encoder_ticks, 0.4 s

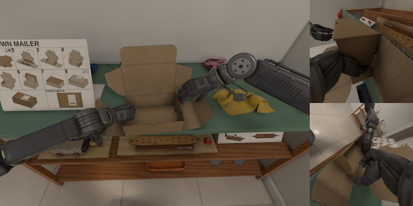R joints 78 56 -72 107 105 -61 -55, 501 -143 120, 29 7 -96, -8 100 5, 41, tips 12 12 104, 18 66 105, 3 65 105, -11 65 102, -23 66 92. L joints 49 52 -66 122 -149 41 152, 528 101 33, 80 6 -60, -6 100 3, 0, tips 13 -32 104, 19 -43 105, 3 -42 105, -11 -41 102, -22 -40 92. Torso joints 596. Base. Head -2 45. Camera 133 -2 488, 70 -2 -71, -3 -100 0
2931,2690,1229,3268,3245,1356,1428,41,12,12,104,18,66,105,3,65,105,-11,65,102,-23,66,92,2603,2641,1295,3432,357,2510,3773,0,13,-32,104,19,-43,105,3,-42,105,-11,-41,102,-22,-40,92,596,0,0,2048,2029,2563

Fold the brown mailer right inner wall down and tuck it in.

2892,2726,1261,2950,3554,1145,1118,40,12,13,104,18,66,105,4,66,105,-11,66,102,-23,68,92,2582,2641,1299,3429,317,2493,3780,0,14,-48,97,17,-33,101,4,-39,103,-10,-40,101,-21,-38,91,595,0,0,2048,2030,2563
